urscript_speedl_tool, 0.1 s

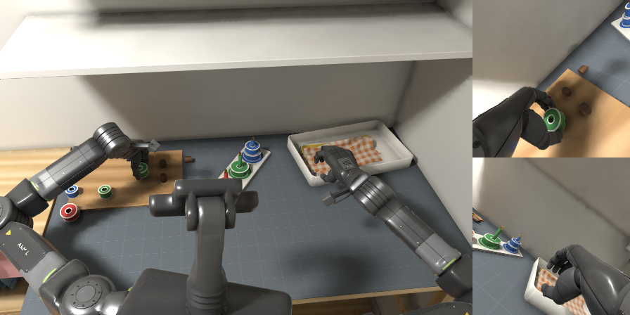R 244 748 792, -19 79 58, -24 -61 75, 30, tips 15 24 124, 21 69 125, 4 69 125, -13 70 122, -28 72 109. L -285 813 854, 0 100 0, -7 0 -100, 40, tips 15 -17 124, 24 -72 125, 6 -72 125, -10 -41 57, -22 -41 51. Base. Camera 855, 0 67 74, 100 -1 0

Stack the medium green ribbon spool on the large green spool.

speedl(in_tool([0.000, 0.000, 0.000, 0.00, 0.00, 0.00]), a=5) # right
rq_move(175) # right
set_thumb([0.000, 0.000, 0.000]) # right
set_index([0.000, 0.000, 0.000]) # right
set_middle([0.000, 0.000, 0.000]) # right
set_ring([0.000, 0.000, 0.000]) # right
set_little([0.000, 0.000, 0.000]) # right
speedl(in_tool([0.092, -0.016, -0.136, 0.00, 0.00, 0.00]), a=5) # left
rq_move(188) # left
set_thumb([0.000, 0.000, 0.000]) # left
set_index([0.000, 0.000, 0.000]) # left
set_middle([0.000, 0.000, 0.000]) # left
set_ring([0.000, 0.000, 0.000]) # left
set_little([0.000, 0.000, 0.000]) # left
set_base([0.000, 0.000, 0.00])
